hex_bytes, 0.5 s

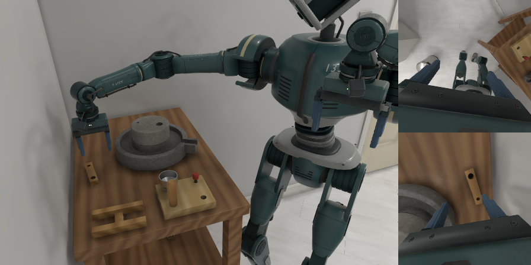R -369 562 900, 0 100 1, -94 0 -34, 77. L 301 334 579, 0 100 0, -79 0 62, 110. Base. Camera 666, -1 49 87, 100 3 0

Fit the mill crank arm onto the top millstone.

84587FAB28077FB67E4C2800800800800800800000800800800
